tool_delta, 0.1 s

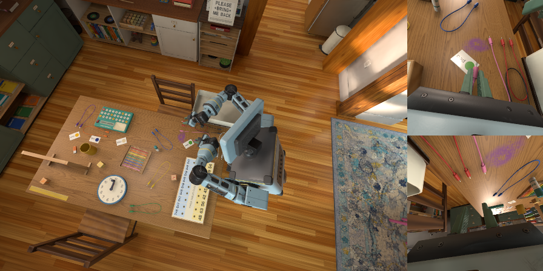R -106 1271 596, -68 71 20, -28 0 -96, 32. L -15 1341 444, -64 71 31, 43 -1 90, 11. Base. Camera 1417, 3 94 34, 100 -4 0

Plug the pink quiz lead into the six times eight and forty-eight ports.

R519534542505500505500 L471496462501500500489 B500500500
